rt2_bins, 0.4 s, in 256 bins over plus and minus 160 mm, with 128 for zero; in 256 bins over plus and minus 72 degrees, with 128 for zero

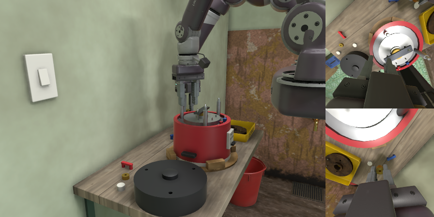R 494 -115 133, 1 0 -100, 74 67 0, 21. L 408 62 212, 0 -1 -100, -67 -74 0, 38. Base. Camera 59 804 402, 50 -83 -25, -86 -51 -3

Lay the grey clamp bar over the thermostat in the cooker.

0 78 167 175 128 128 164 255 154 176 108 127 128 196 152 128 128 128
